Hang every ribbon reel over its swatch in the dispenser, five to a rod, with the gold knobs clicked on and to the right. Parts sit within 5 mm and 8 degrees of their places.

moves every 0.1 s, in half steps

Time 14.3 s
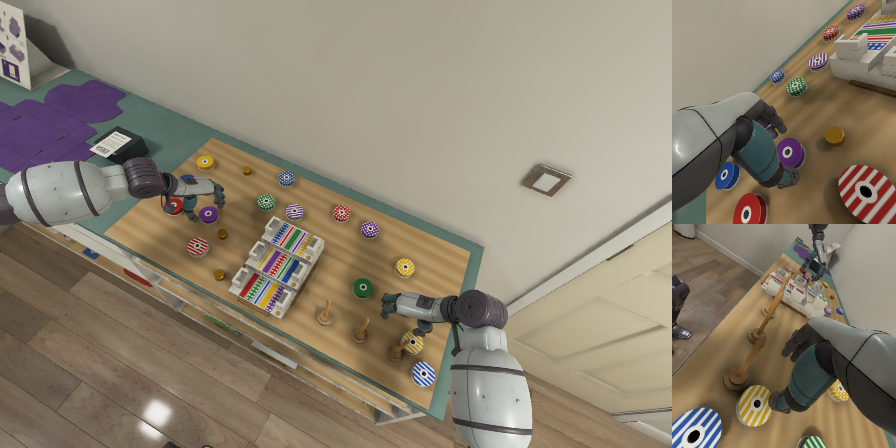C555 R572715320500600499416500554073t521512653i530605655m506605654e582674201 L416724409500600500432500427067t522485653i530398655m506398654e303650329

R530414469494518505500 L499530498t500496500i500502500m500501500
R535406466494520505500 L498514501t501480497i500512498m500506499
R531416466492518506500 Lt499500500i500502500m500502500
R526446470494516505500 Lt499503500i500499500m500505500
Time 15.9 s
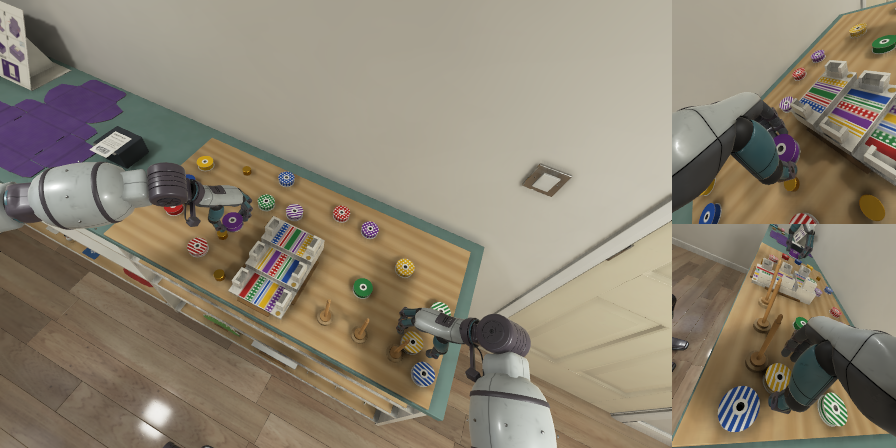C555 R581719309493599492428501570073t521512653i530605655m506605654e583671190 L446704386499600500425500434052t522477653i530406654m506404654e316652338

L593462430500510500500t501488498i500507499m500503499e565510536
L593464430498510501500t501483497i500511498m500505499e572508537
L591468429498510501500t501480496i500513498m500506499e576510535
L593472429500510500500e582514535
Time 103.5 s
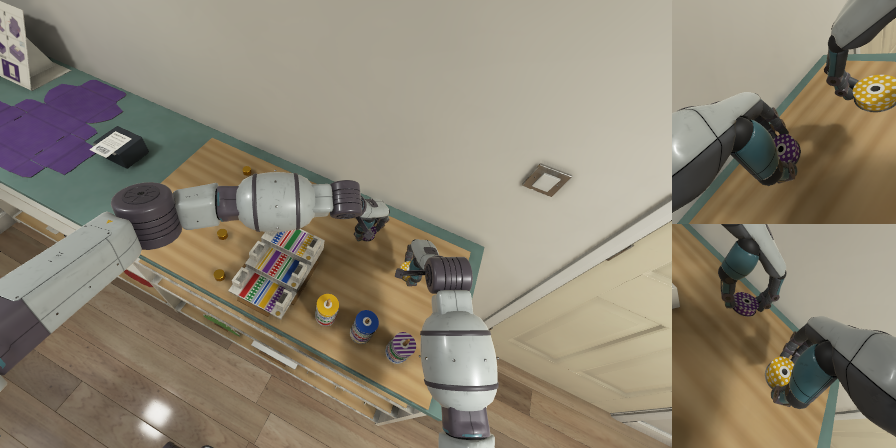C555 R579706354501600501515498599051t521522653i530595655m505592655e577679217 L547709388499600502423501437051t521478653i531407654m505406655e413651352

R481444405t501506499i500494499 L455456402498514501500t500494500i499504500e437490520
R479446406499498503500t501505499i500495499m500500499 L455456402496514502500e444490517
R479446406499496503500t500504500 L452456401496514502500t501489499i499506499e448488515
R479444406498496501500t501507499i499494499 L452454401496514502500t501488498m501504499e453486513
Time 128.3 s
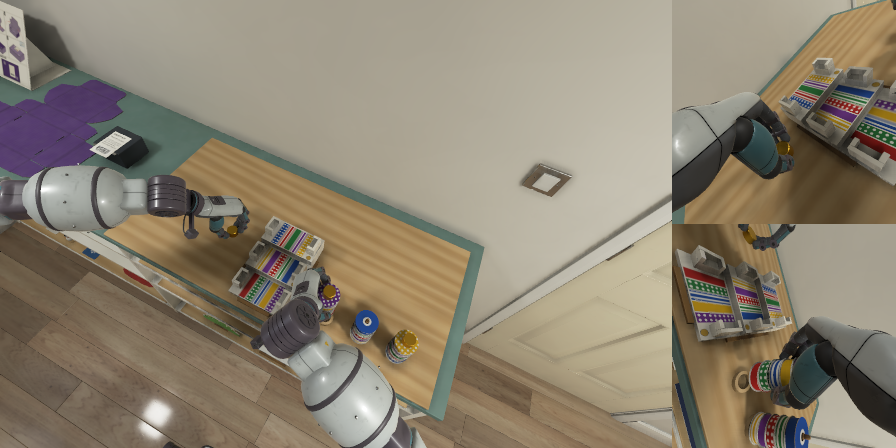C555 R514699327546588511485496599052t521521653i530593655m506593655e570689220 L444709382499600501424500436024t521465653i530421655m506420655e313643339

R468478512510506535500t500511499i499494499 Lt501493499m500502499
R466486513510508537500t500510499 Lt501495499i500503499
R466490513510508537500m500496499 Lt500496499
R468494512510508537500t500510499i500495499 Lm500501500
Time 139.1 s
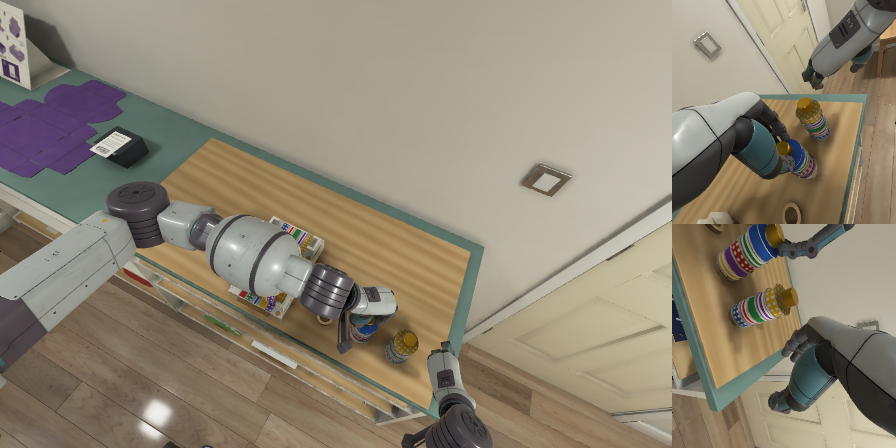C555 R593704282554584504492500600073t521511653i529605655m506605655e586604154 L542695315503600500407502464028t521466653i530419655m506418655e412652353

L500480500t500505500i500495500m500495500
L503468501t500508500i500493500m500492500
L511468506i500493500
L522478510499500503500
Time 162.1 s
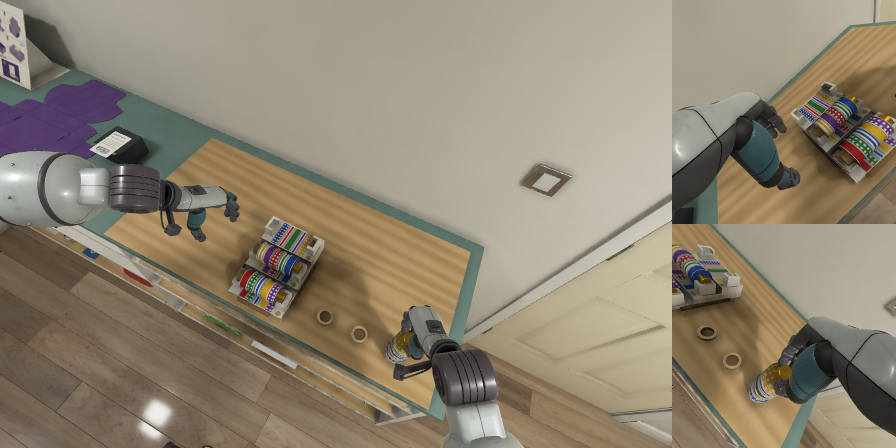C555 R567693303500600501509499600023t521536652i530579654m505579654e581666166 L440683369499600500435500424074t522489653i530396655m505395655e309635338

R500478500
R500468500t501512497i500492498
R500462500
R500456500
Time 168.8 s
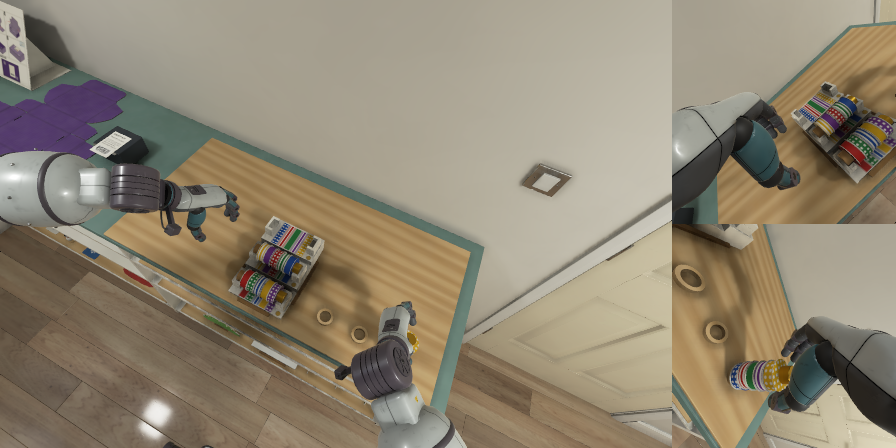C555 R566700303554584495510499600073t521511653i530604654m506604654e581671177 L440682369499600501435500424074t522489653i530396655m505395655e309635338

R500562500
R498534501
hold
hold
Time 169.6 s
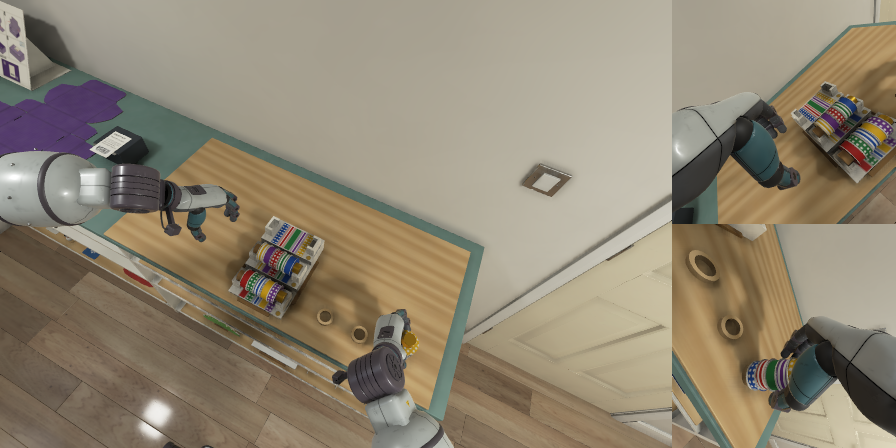C555 R566710303554584495510499600064t522515654i530599654m506600654e579674175 L440682369499600501435500424074t522489653i530396655m505395655e309635338

R500514500t500510500i500495500m500495500
R500510500t500503500i500495500m500495500
R500506500t500506499i500495500m500498500
Rt502526495i499482497m500491498
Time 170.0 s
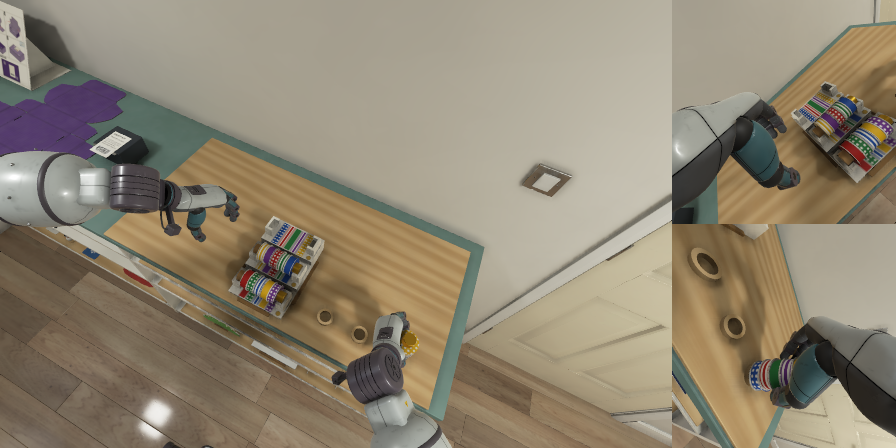C555 R566712303554584496510499600054t521520653i530594655m506595654e579675174 L440682369499600501435500424074t522489653i530396655m505395655e309634338

Rt504545487i499471493m500486496
R500500500t505545486i499471492m501485496
R500494500t504541488m501484496
R500488500t504534491i500475494m501486497
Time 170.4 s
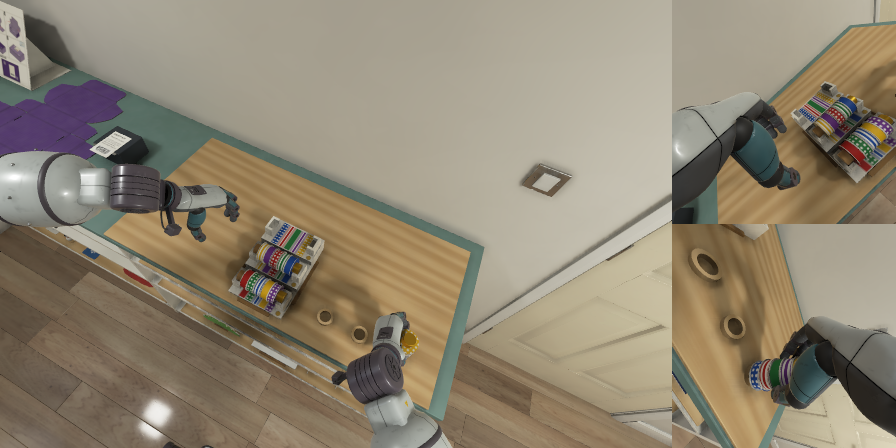C555 R566711303554584495509499600051t521523653i530594654m506594654e579675174 L440683369499600500435500424074t522489653i530396655m505395655e309635338

R500484500t503528494i500479496m500489498
Rt502521496i500484497m500491498
Rt500514498i499489499m500494499
Rt500510499i499491499m501495499
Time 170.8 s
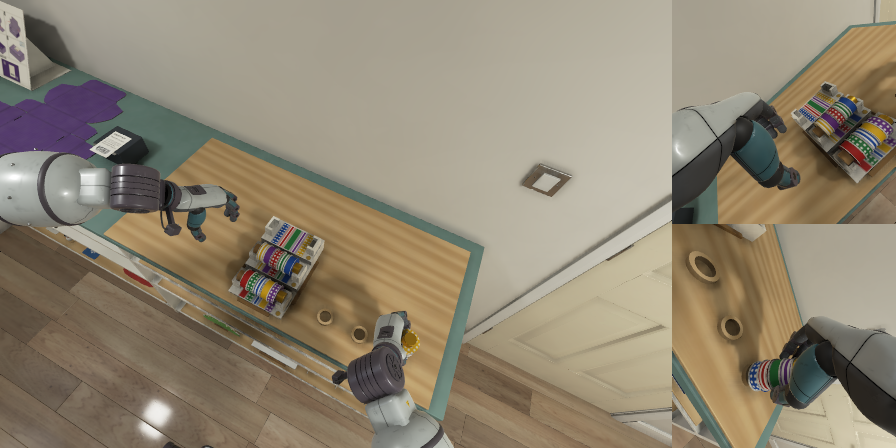C555 R566710303554584496509499600052t522521653i530593655m505594655e579674175 L440682369499600501435500424074t522489653i530396655m505395655e309635338

Rt500508499i499493499m501496499
Rt500507499i499494499m501497499
R500498500
R500486500t500513498i500492499m500496499
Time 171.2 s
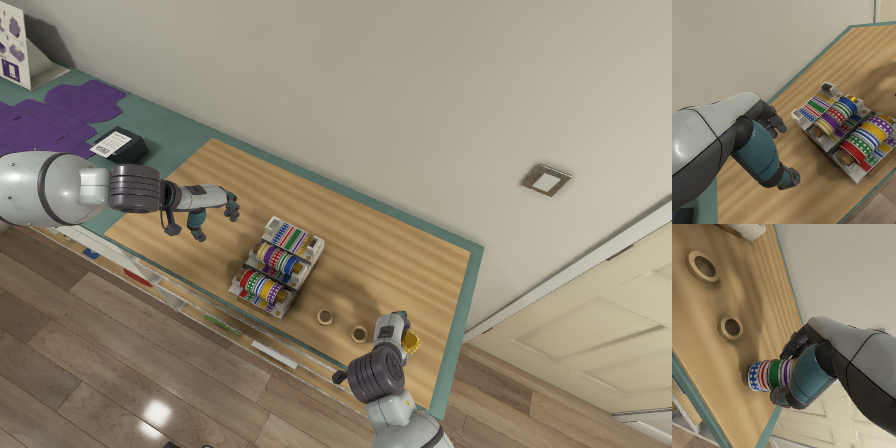C555 R566709303554584496510499600053t522520653i530593655m506593654e579674175 L440683369499600500435500424074t522489653i530396655m505395655e309635338

R499464503t501517498i500490499m500495499
R492446510502500504500t501519497i500488498m500494499
R481438520503500512500
R468446535507500519500t500517498i499489498
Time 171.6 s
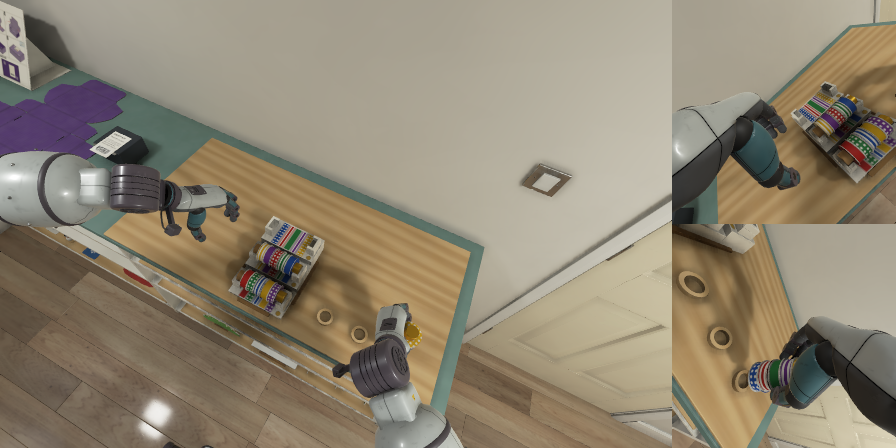C555 R564699306550586497510498600052t522521653i530593655m506593655e580673178 L440682369499600501435500424074t522489653i530396655m505395655e309635338

R454460552510502526500t500516498i499490498
R444476565513502534500t500515498m500495499
R441482572517502536500t500513498i500491499
R439486572517502536500i500492499m500496499
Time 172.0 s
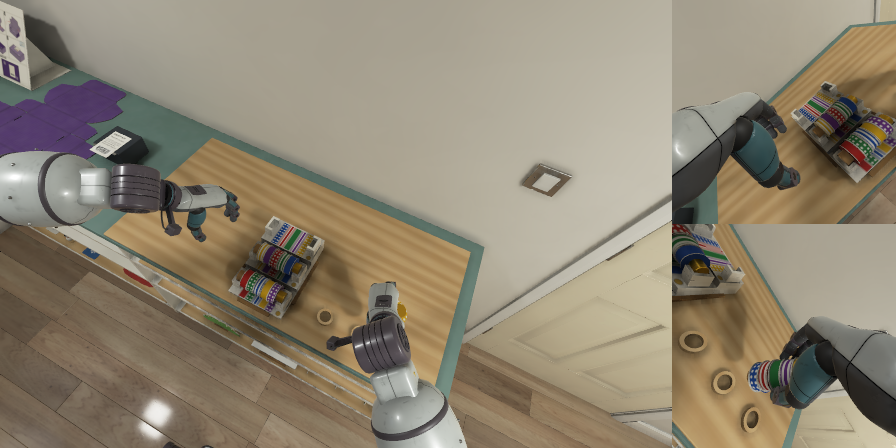C555 R554695317532595504512492599052t522520653i530593655m506593655e577682190 L440683369499600500435500424074t522489653i530396655m505395655e309635338

R437488569517502536500t500512498
R437488569517502536500e469546556
R438488571517502536500i500493499
R438490571516500534500t501513499i500492499
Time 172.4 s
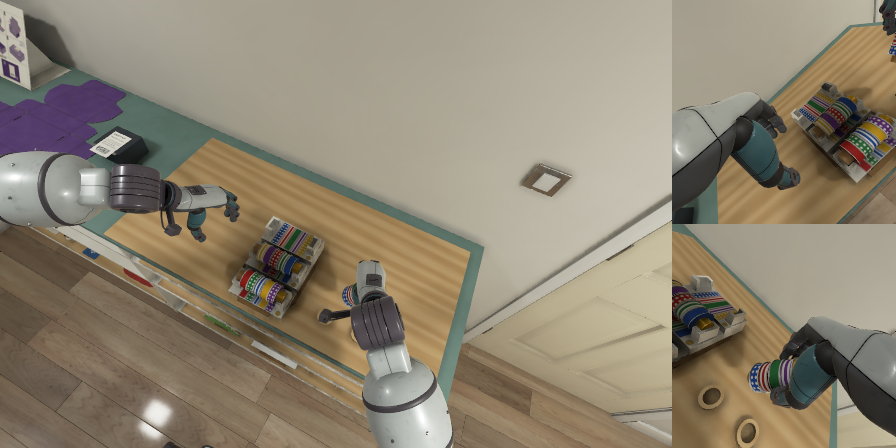C555 R538692334505599515517484597052t521520653i530593655m506593655e570692202 L440683369499600501435500424074t522489653i530396655m505395655e309635338

R440488570517500536500t501514498
R440490570517502536500i499491498
R439492568517502536500
R437492569517502536500t500513499
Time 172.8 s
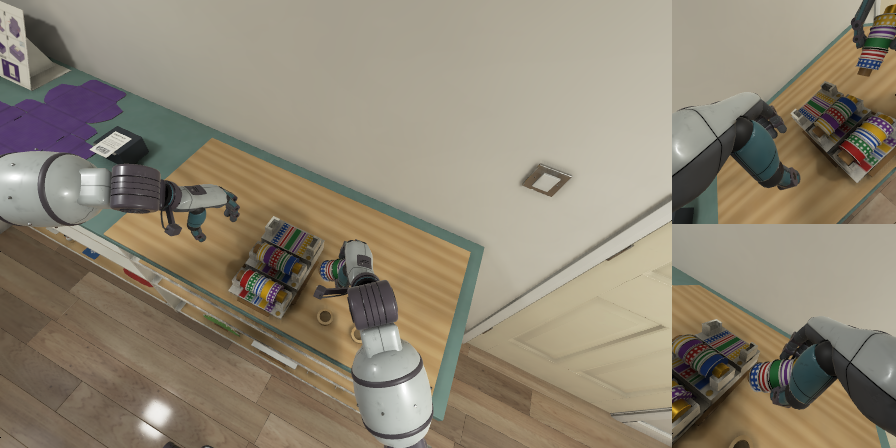C555 R525690348481595526522479595052t522521653i530593655m505593655e561701213 L440683369499600501435500424074t522489653i530396655m505395655e309635338

R438494571517502536500
R438498571517502536500t501515498m501494499
R438506571517502536500
R437512569517502536500t501515498m500495499
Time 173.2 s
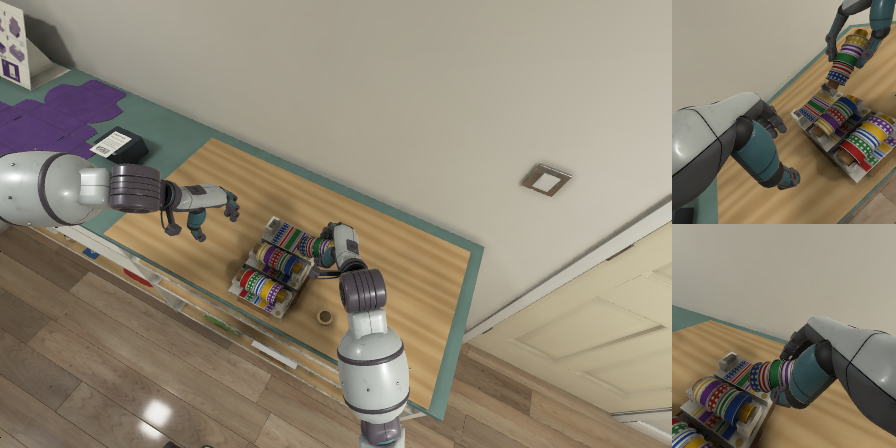C555 R511689363458584535529475593052t521520654i530593654m506593655e549710222 L440683369499600501435500424074t522489653i530396655m505395655e309635338

R437520569517502536500t501514498
R437528569517504536500t501513498i500492499
R437536569516504534500t501512498
R443538562514502531500i500493499
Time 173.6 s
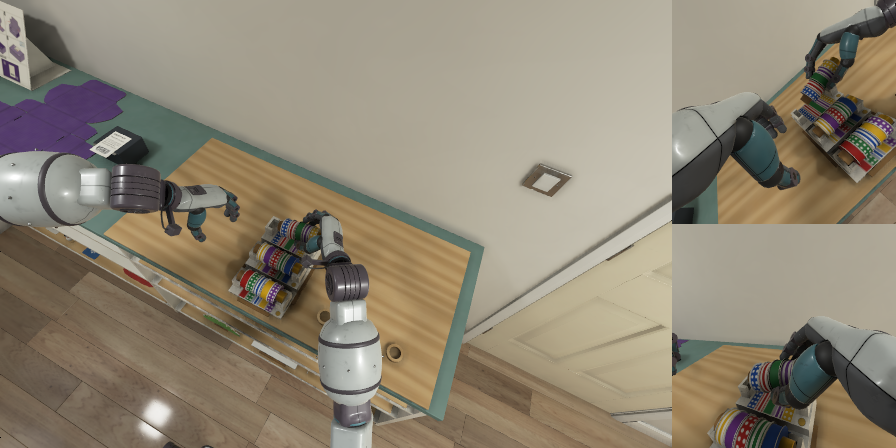C555 R498694377440567544536474589052t521520653i530593654m505593655e533719228 L440683369499600501435500424074t522489653i530396655m505395655e309635338

R454538548512502525500m501496499
R472530530508502516500t501514498i500492499
R488516512
Rt501515498i499491499m500495498
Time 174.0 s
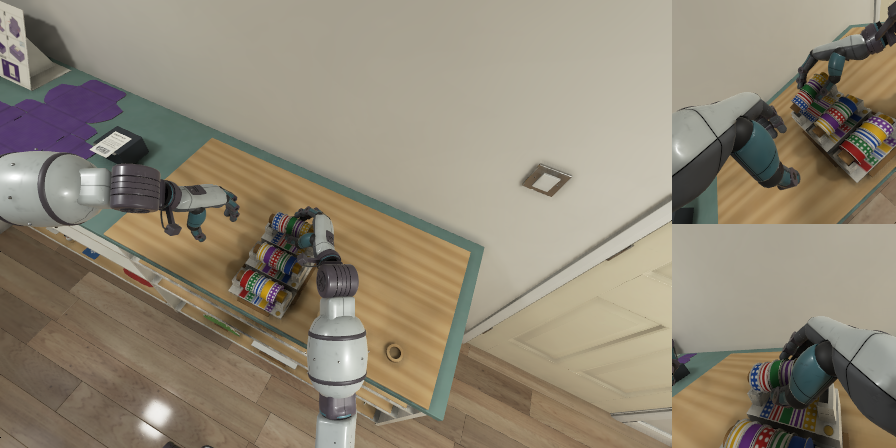C555 R493698383434558547539474588052t521520653i530593655m506593655e524723230 L440683369499600500435500424074t522489653i530396655m505395655e309635338

Rm500494498
R500500500
hold
hold
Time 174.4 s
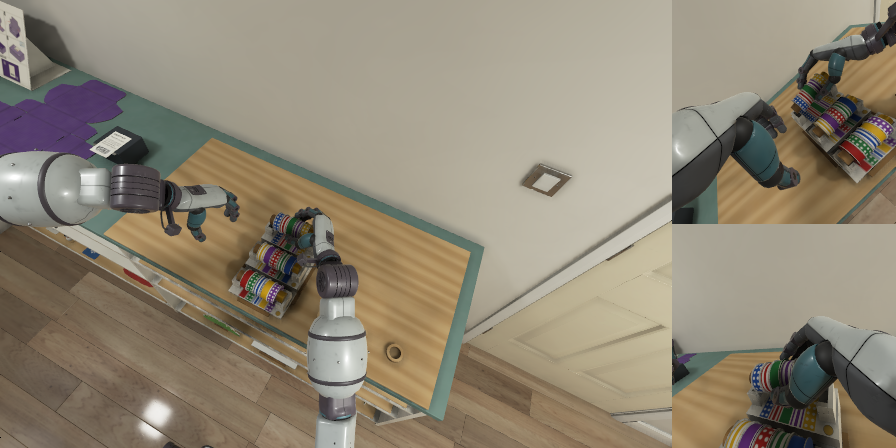C555 R493699383434559547539474588052t521520653i530592655m506593654e524723230 L440683369499600500435500424074t522489653i530396655m505395655e309635338

hold
Rt501513499i500492499m500495499
hold
hold
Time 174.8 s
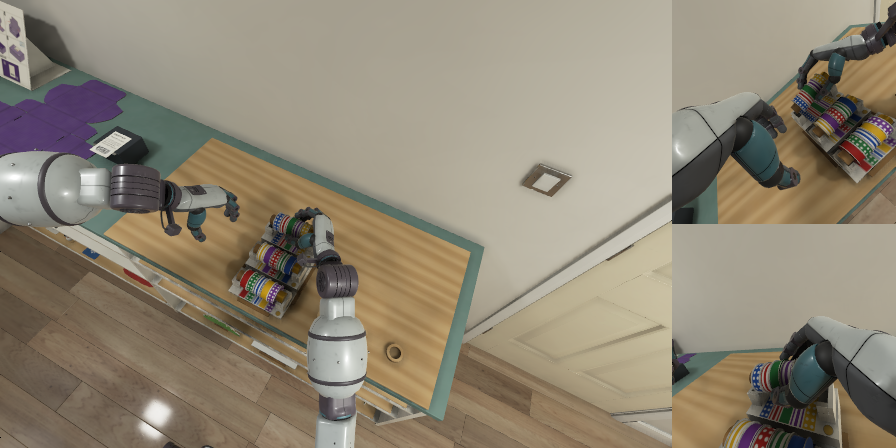C555 R493699383434559547539474588052t521520654i530592655m505593654e524723230 L440683369499600500435500424074t522489653i530396655m505395655e309635338

Rt501512498i500493499m501496499
R500502500t501511498i500494499
R499512503t501510499
R499524503501500502500
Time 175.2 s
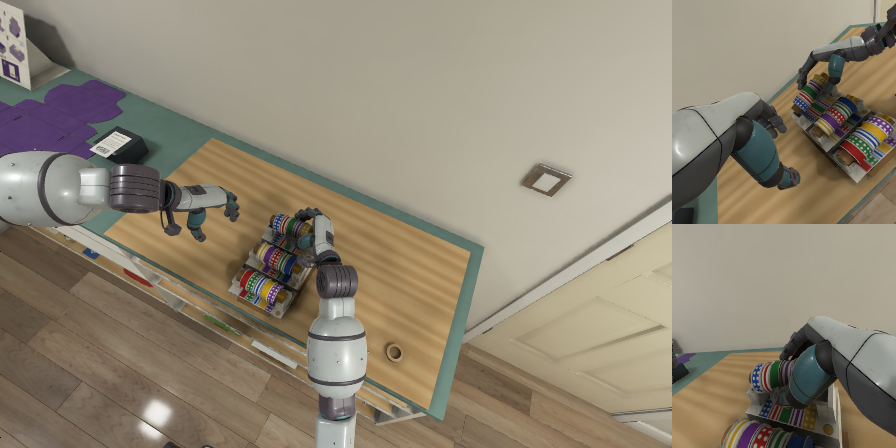C555 R493699383434559547539474588052t521520653i530592655m506593654e524723230 L440683369499600500435500424074t522489653i530396655m505395655e309635338

R497526503t501514499i500493499
R496520502t501515498i500492499
R498512501503500503500m500495499
R500514500503500507500t501513498i499493499
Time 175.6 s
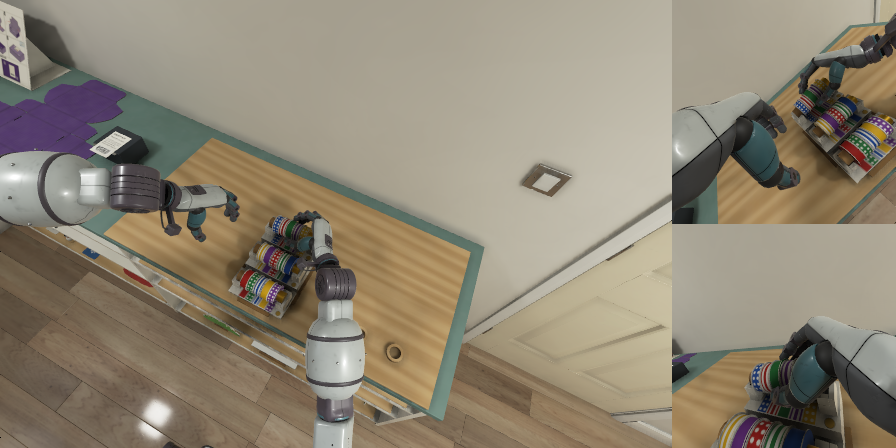C555 R492704384433557548540473588052t521521653i530592655m506593654e523724228 L440683369499600500435500424074t522489653i530396655m505395655e309635338

R504516498505500511500
R504516498505500511500t501511499i500494499m500496499
Rt501510499
R500504500502500504500
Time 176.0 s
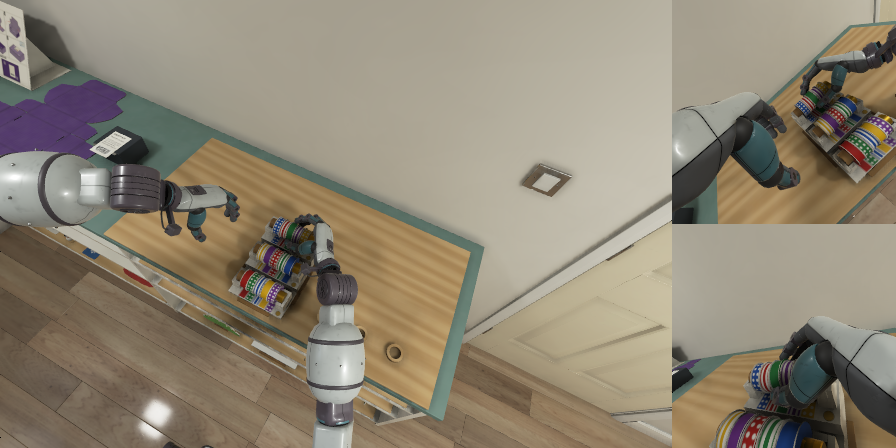C555 R493706383430551549541474587052t521520653i530592655m506593654e522726226 L441683369499600500435500424074t522489653i530396655m505395655e309635338

hold
Rt501512499
hold
hold
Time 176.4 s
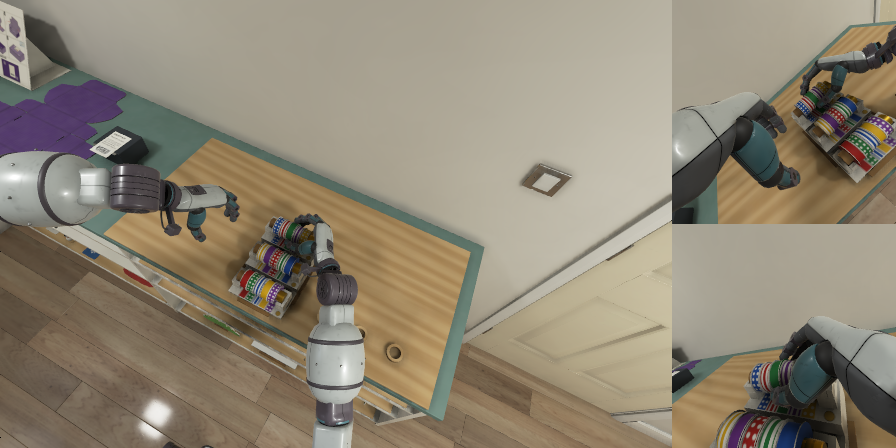C555 R493706383429551549542474587052t521520654i530592655m506593654e522726226 L440683369499600500435500424074t522489653i530396655m505395655e309635338

R500502500t501510499
Rt500504500i500497500m500498500
Rt500499500i500501500m500501500
hold
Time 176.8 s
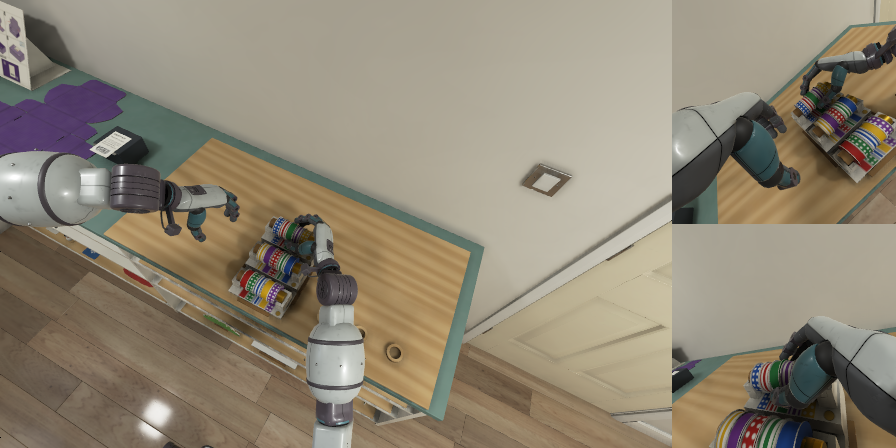C555 R493707384429551549542474587054t521519654i530593655m506594655e522726226 L440683369499600500435500424074t522489653i530396655m505395655e309635338

R500498500i500501500m500501500
R500494500t500499500i500501500m500501500
R502478499t500498500i500502500m500502500
R502458499t500494500i500507500m500506500
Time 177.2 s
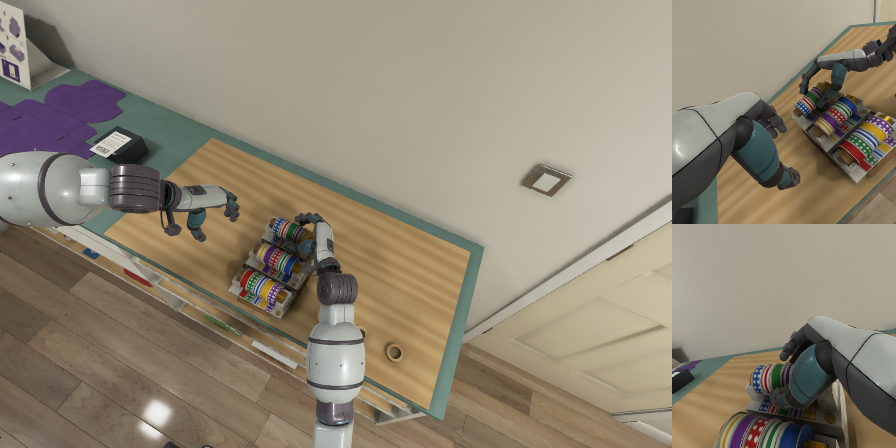C555 R493704383429551549542474587058t521517654i530595655m506596655e522725226 L440683369499600500435500424074t522489653i530396655m505395655e309635338

R505428497t500493500i500510500m500508500
R511410495i500509500m500508500
R533412485
R556426474
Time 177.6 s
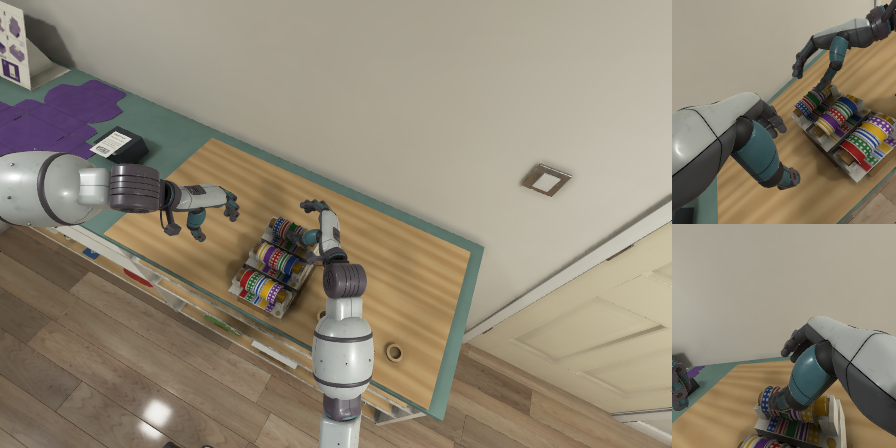C555 R497688381429551549542474587073t521511654i530604655m506604655e525723230 L440683369499600500435500424074t522489653i530396655m505395655e309635338

R581444460
R598450455
R603458450
R599462452
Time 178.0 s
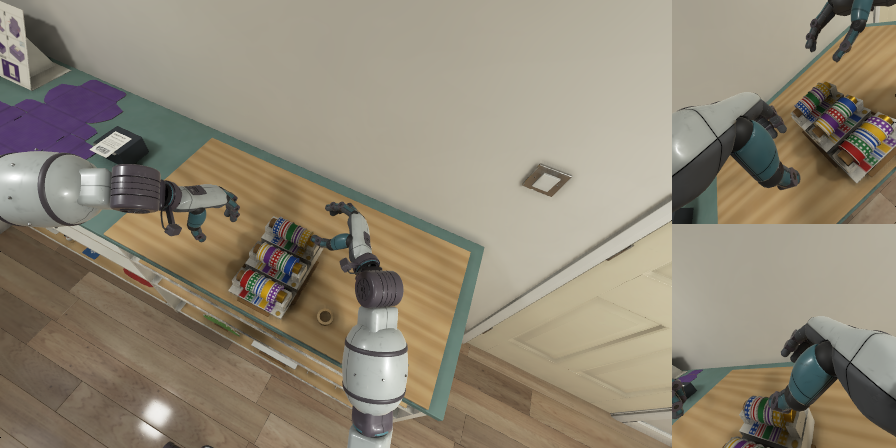C555 R516678372430551549542473587073t521511654i530605655m505605655e539717224 L441683369499600500435500424074t522489653i530396655m505395655e309635338

R583468460
R562476471
R533486485
hold
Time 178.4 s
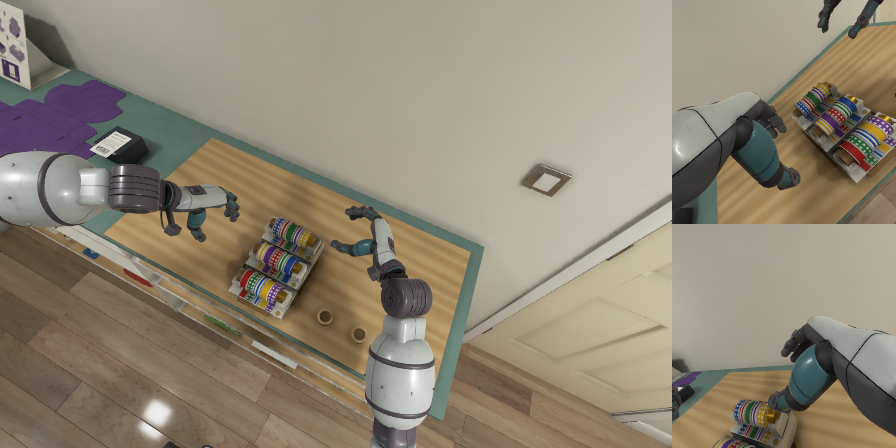C555 R526674367429551549541474587073t521511654i530605655m505605655e547713218 L440683369499600500435500424074t522489653i530396655m505395655e309635338

hold
hold
hold
hold
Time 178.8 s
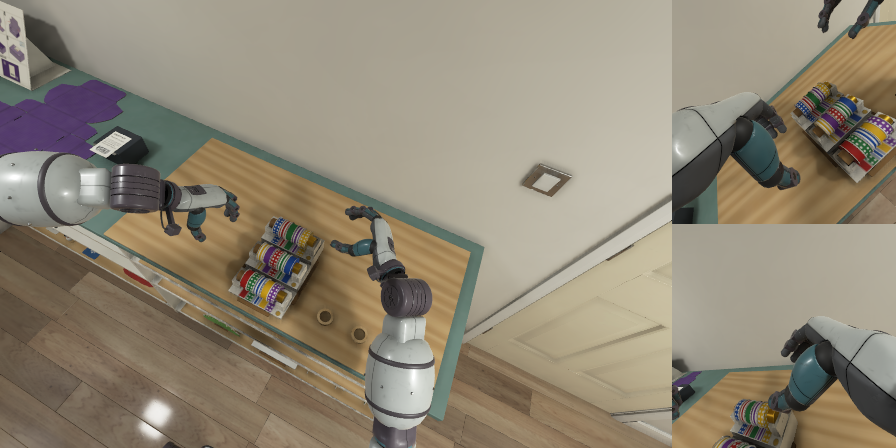C555 R526674367429551549541474587073t521511654i530605655m505605655e547713218 L440683369499600500435500424074t522489653i530396655m505395655e309635338

hold
hold
hold
hold
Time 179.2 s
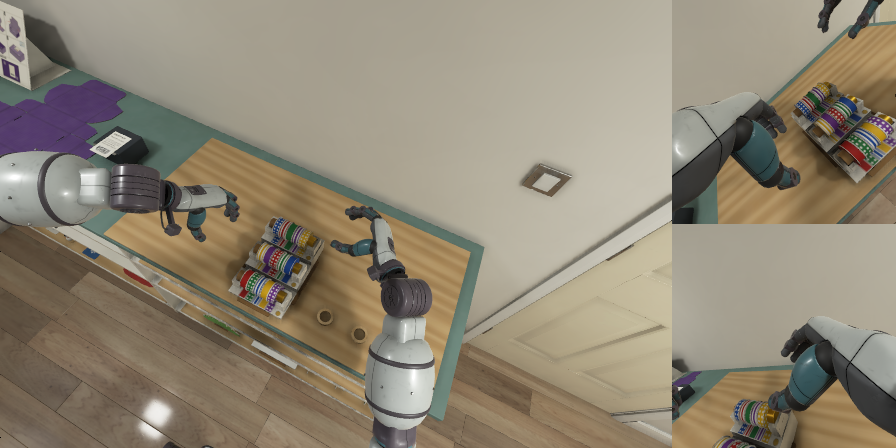C555 R526674367429551549541474587073t521511654i530605655m505605655e547713218 L440683369499600500435500424074t522489653i530396655m505395655e309635338

hold
hold
hold
hold
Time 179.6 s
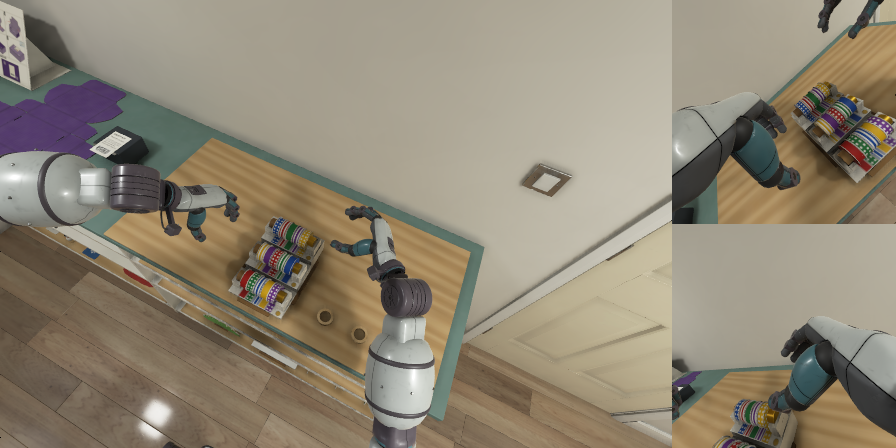C555 R526674367429551549541474587073t521511654i530605655m505605655e547713218 L440683369499600500435500424074t522489653i530396655m505395655e309635338

done
